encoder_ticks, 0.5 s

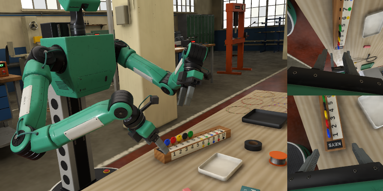R joints 39 35 -26 94 -109 87 -38, 654 -223 62, 21 53 -82, 93 -36 0, 85. L joints 61 4 -37 77 -115 101 109, 669 -46 168, -2 -50 -86, 84 -48 25, 40. Torso joints 546. Camera 1106 -876 441, -59 77 -24, 81 59 -7
2487,2445,1751,3121,803,3037,1610,85,2739,2095,1622,2920,735,3197,3286,40,546

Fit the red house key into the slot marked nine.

2473,2411,1728,3084,765,3002,1591,72,2773,1994,1604,2721,736,3169,3342,30,546
